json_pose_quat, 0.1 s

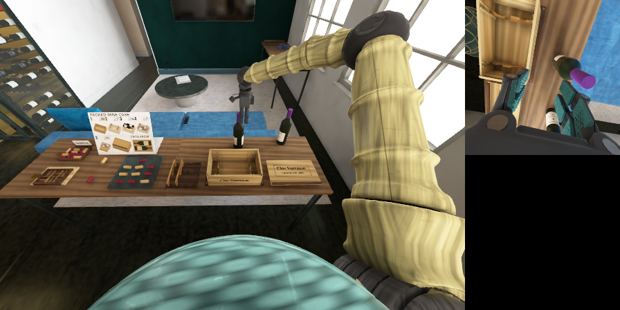R 894 -219 321, 0 -1 -100, 97 -24 0, 60. Base. Head -10 47. Camera 129 -15 843, 67 -12 -73, -18 -98 0
{"arm": {"position": [0.894, -0.219, 0.321], "rotation": [0.003, 0.788, 0.616, -0.001], "gripper": 0.060}, "base": [0.000, 0.000, 0.000], "head": [-0.176, 0.821]}

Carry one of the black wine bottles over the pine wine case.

{"arm": {"position": [0.943, -0.214, 0.345], "rotation": [0.002, 0.666, 0.746, -0.001]}, "head": [-0.178, 0.822]}
